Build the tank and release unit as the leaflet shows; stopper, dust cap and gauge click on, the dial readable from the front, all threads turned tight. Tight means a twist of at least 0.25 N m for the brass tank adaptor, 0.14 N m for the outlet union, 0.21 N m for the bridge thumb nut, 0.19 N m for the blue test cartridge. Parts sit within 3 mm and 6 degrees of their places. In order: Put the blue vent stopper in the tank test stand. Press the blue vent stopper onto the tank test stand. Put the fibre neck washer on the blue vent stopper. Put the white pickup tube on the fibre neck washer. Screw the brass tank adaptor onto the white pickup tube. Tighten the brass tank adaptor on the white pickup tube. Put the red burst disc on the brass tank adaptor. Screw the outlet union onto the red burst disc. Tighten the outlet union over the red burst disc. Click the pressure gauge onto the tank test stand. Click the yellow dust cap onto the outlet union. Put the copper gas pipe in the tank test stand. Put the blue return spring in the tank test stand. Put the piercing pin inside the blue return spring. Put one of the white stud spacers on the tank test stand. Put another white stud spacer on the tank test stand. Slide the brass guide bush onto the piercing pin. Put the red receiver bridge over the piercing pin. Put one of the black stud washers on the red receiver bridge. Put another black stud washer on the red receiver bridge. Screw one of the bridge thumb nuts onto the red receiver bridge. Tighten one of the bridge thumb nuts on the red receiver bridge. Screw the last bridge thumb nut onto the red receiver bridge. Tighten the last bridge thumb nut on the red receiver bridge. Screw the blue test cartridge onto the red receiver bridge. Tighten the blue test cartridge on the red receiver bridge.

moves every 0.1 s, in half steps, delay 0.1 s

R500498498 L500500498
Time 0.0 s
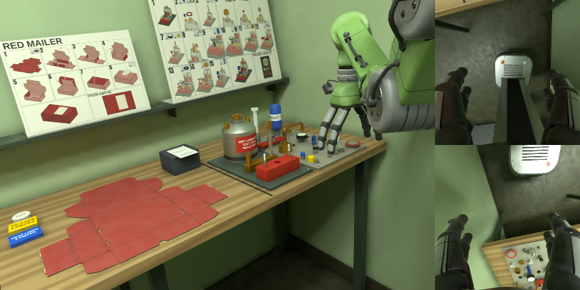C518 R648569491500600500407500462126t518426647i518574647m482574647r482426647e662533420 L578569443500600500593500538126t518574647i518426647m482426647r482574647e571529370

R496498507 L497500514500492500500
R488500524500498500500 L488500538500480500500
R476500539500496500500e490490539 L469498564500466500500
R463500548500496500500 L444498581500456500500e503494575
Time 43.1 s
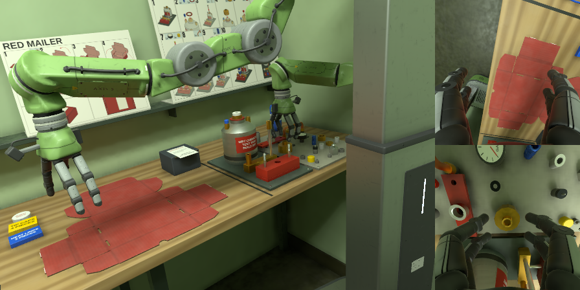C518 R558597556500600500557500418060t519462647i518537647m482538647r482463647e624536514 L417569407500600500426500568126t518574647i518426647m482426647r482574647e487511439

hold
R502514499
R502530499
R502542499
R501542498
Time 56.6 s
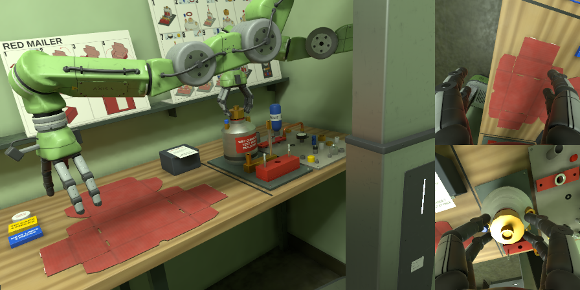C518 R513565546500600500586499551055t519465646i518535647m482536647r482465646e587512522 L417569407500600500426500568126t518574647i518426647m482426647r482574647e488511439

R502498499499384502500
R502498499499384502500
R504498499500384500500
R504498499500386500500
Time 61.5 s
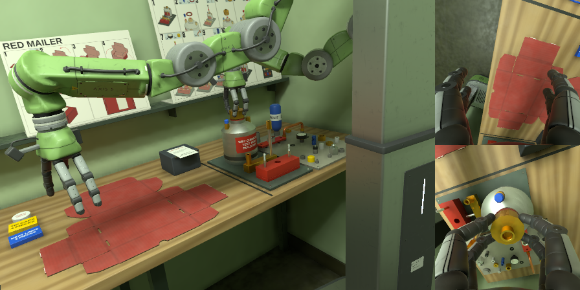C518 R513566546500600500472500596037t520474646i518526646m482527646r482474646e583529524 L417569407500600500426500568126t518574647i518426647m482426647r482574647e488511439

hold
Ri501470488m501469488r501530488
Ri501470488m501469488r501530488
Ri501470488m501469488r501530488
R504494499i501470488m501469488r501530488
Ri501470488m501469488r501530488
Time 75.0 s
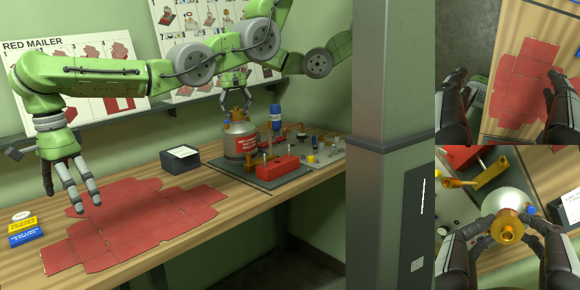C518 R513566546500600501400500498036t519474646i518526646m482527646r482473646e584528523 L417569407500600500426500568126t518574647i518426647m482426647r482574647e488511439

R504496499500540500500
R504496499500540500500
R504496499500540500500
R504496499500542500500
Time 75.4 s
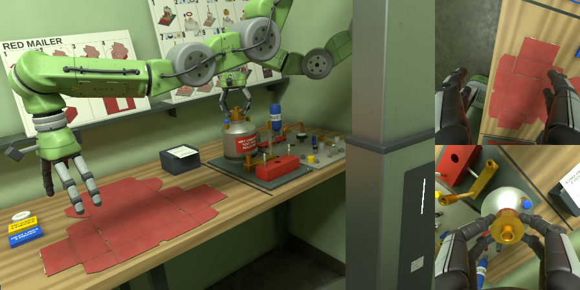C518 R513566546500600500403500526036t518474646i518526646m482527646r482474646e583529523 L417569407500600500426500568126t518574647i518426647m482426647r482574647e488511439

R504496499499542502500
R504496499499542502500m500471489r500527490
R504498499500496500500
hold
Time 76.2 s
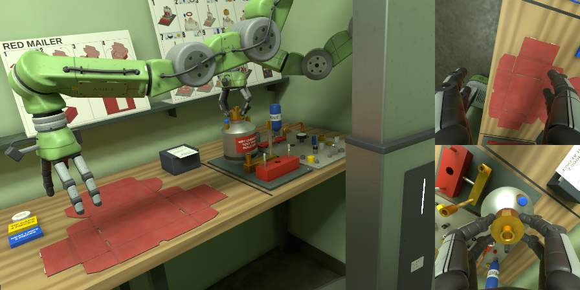C518 R513566546500600500407500537038t519473646i518527646m482527646r482473646e583529523 L417569407500600500426500568126t518574647i518426647m482426647r482574647e488511439

Rt500506498i500489497m500489497r500511497
Rt500499500i500500501m500500501r500500501
Rt500499500i500501500m500501500r500499500
R505498497500496500500t500499500i500501500m500501500r500499500
R502498499t500498500i500501499m500501499r500498499
R502498499t500495500i500504500m500504500r500496500
Rt499493500i500508499m500507499r500494500
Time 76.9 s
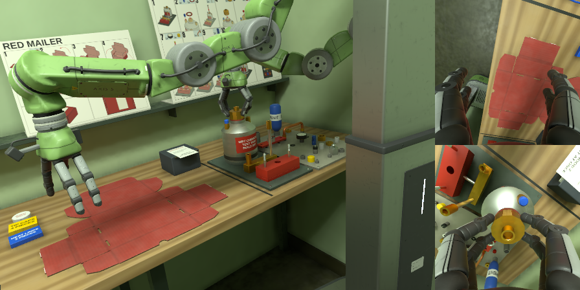C518 R513566546500600500407500536043t519471646i518529647m482530647r482470646e583529523 L417569407500600500426500568126t518574647i518426647m482426647r482574647e488511439

Rt499495501i500506500m500506500
Rm500503500
R502494499t500502500i500497500m500497500r500503500
R502476499t500508500i500491500m500491500r500509500
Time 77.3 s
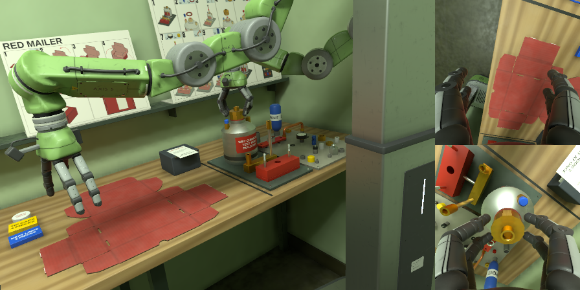C518 R513566546500600500407500536055t518465647i518535646m482535646r482466646e583529523 L417569407500600500426500568126t518574647i518426647m482426647r482574647e488511439

R507458506t500512500i500488500m500488500r500512500
R518458532504500499500t500512500i500488500m500488500r500512500
R531472563510498495500t500507499i500490498m500490498r500510498
R546498584515496492500t500520492i500471488m500471488r500529488
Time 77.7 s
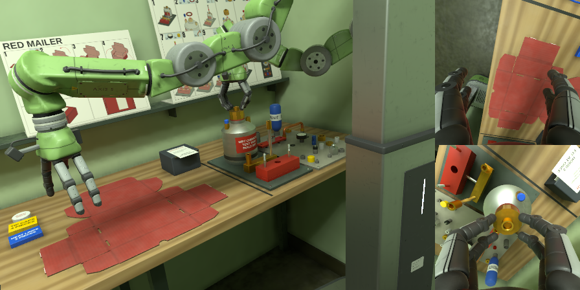C518 R515559550500600502406500535029t518478646i518523646m482523646r482478646e583524526 L417569407500600500426500568126t518574647i518426647m482426647r482574647e488511439

R555524591519494491500t500502501i500498501m500498501r500501501
R563550585522494490500t500507498i500490497m500490497r500509497
R565564575524492488500t500492504i500512505m500512505r500488505
R568572568525490486500r500491503
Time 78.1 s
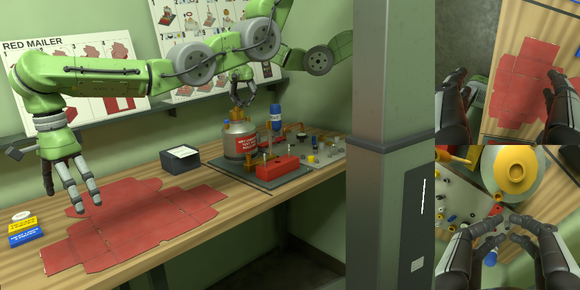C518 R526565568507599515405502532006t518487644i518509643m482509643r482491643e590530528 L417569407500600500426500568126t518574647i518426647m482426647r482574647e487511439

R571574563523488486500
R571574563522488488500
R571572565520488487500t500499500
R563566562515490490500
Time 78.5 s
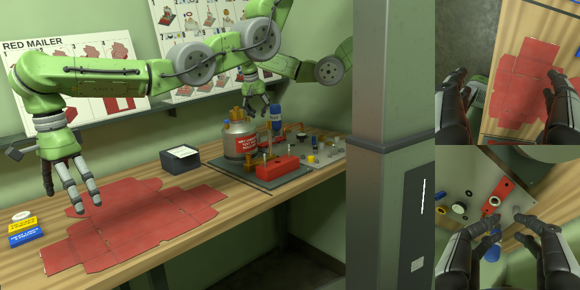C518 R540580582514594531403506525022t518481647i518519646m482519646r482481646e599538527 L417569407500600500426500568126t518574647i518426647m482426647r482574647e487511439

R553560555512492493500
R536554540509496496500
R522548525505498497500
R512540516
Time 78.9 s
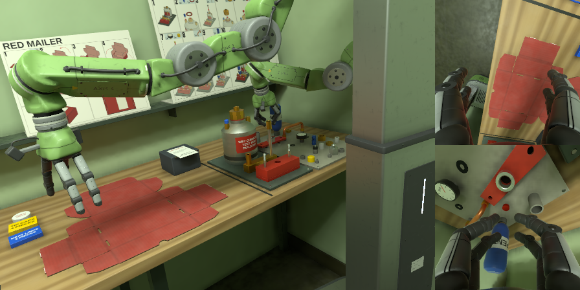C518 R549593593518591538403510521023t518481647i518519646m482519646r482481647e603541528 L417569407500600500426500568126t518574647i518426647m482426647r482574647e487511439

R509534511
R510528509
R508522507
R505510506
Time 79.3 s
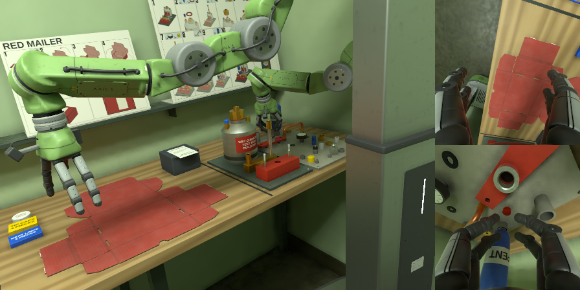C518 R551600596518591538403511521023t518481647i518519646m482519646r482481647e604542528 L417569407500600500426500568126t518574647i518426647m482426647r482574647e487511439

Re499482498
Re501484498
hold
R502500499
R504504501
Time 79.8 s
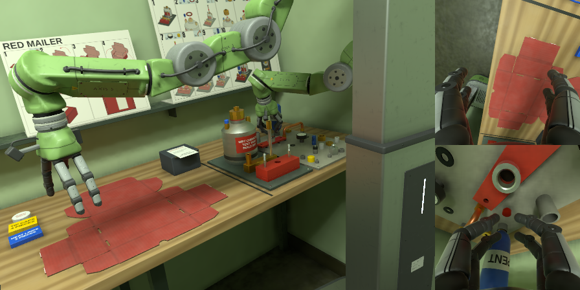C518 R551600596518591538403510521023t518481647i518519646m482519646r482481647e604542529 L417569407500600500426500568126t518574647i518426647m482426647r482574647e487511439

R505508504502498501500
R505508504
R505510504
R505508504
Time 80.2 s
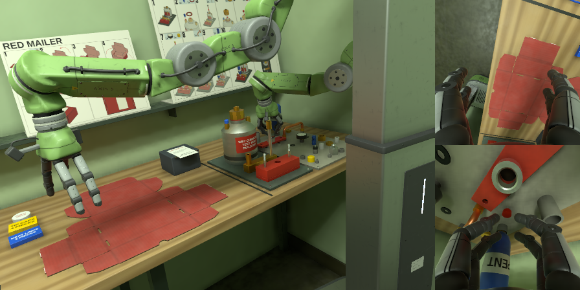C518 R552602597517590539403510520023t518481647i518519646m482519646r482481647e604542529 L417569407500600500426500568126t518574647i518426647m482426647r482574647e487511439

R505508506
R505508506
R505508506
R505510504
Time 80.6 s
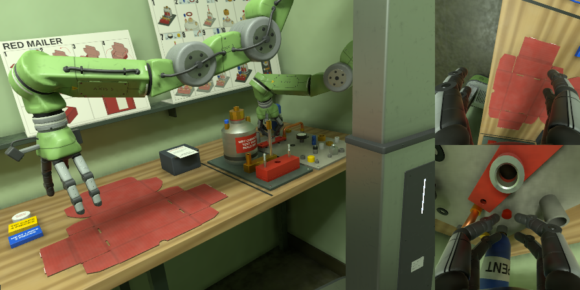C518 R552604599517590539403510520023t518481647i518519646m482519646r482481647e604542529 L417569407500600500426500568126t518574647i518426647m482426647r482574647e487511439

R505510504
R505510504
R505508504
R505508504
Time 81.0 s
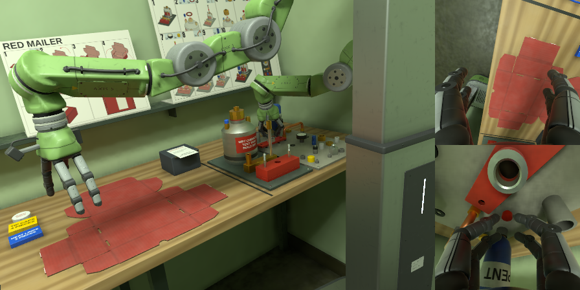C518 R553606599517591539402510520022t518481647i518518646m482519646r482481647e604542530 L417569407500600500426500568126t518574647i518426647m482426647r482574647e487511439

R505508506i500501501
Ri500502501
hold
R502502501
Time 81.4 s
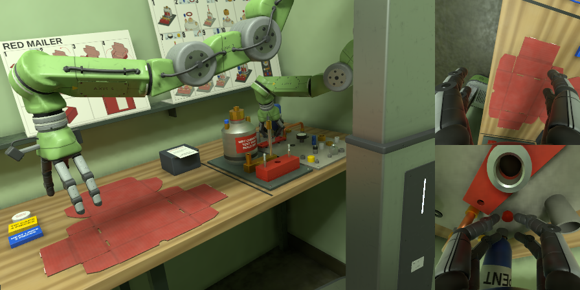C518 R553607600516591539402509520022t518481647i518519647m482519646r482481647e604542530 L417569407500600500426500568126t518574647i518426647m482426647r482574647e487511439

Ri500502500
Rt500501500i500499500
R502502499500500500500t500505500i500495500m500495500r500505500
R502502499501500502500t500505500i500494500
Rt500505500i500494500m500495500r500505500
R504500499501498502500t500500499i500500499m500495500r500505500
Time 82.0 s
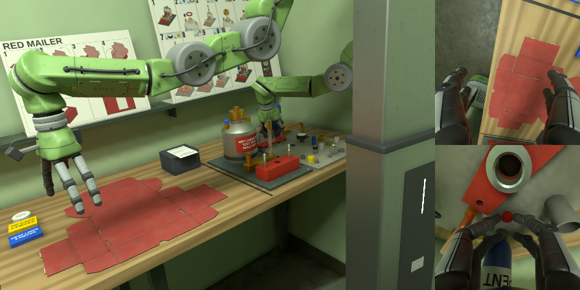C518 R553608600515591539402508520016t518484647i518515647m482515647r482485647e605542530 L417569407500600500426500568126t518574647i518426647m482426647r482574647e487511439

R504500499501498502500t500507497i500492496m500494497r500507497
Rt500512495i500484493m500487494r500513494
Rt500515494i500478491m500484492r500516492
Rt500511496i500482493m500491496r500508496
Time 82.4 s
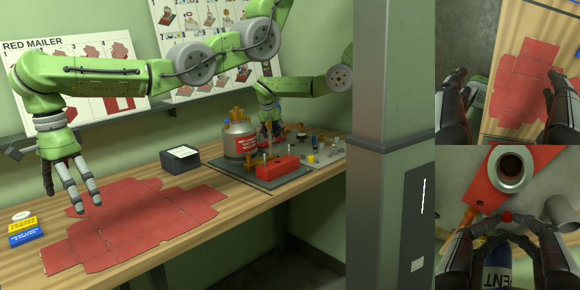C518 R553608600514591540402507519014t518485646i518515646m482506643r482494643e606543529 L417569407500600500426500568126t518574647i518426647m482426647r482574647e487511439

Rt500507498i500488496m500499500r500501500
Rt500506498i500490497m500501501r500499501
hold
hold
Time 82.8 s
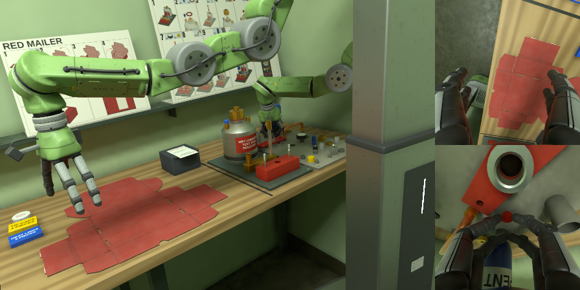C518 R553608600514591540402507519014t518485647i518515647m482507644r482493644e606543529 L417569407500600500426500568126t518574647i518426647m482426647r482574647e487511439

R501494496
R498488491
R496478486
R494468484
